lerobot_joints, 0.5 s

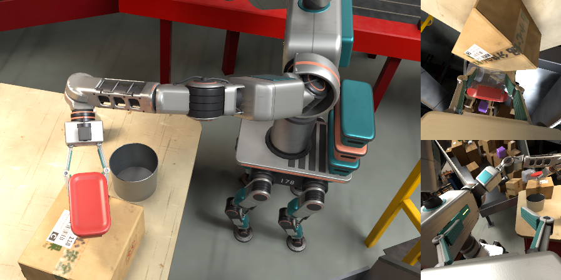R joints 68 21 -17 113 -90 106 -48, 389 -55 1213, -40 88 -25, 92 38 -11, 144. L joints 125 39 -138 59 -149 126 -101, 623 689 1028, -25 78 -58, -92 -38 -12, 76. Torso joints 216. Camera 270 1366 2142, 4 -63 -77, -98 -16 8
{"right_j1.pos": 68.0, "right_j2.pos": 21.2, "right_j3.pos": -17.2, "right_j4.pos": 112.7, "right_j5.pos": -90.0, "right_j6.pos": 106.3, "right_j7.pos": -48.4, "right_grip.pos": 100, "left_j1.pos": 124.8, "left_j2.pos": 38.8, "left_j3.pos": -138.3, "left_j4.pos": 58.8, "left_j5.pos": -149.5, "left_j6.pos": 126.4, "left_j7.pos": -100.8, "left_grip.pos": 53, "t1.pos": 216.1}

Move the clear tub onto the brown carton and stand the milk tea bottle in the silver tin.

{"right_j1.pos": 67.9, "right_j2.pos": 21.2, "right_j3.pos": -17.2, "right_j4.pos": 112.7, "right_j5.pos": -90.0, "right_j6.pos": 106.3, "right_j7.pos": -48.4, "right_grip.pos": 100, "left_j1.pos": 119.8, "left_j2.pos": 39.8, "left_j3.pos": -142.0, "left_j4.pos": 62.4, "left_j5.pos": -153.9, "left_j6.pos": 118.8, "left_j7.pos": -100.8, "left_grip.pos": 46, "t1.pos": 216.2}
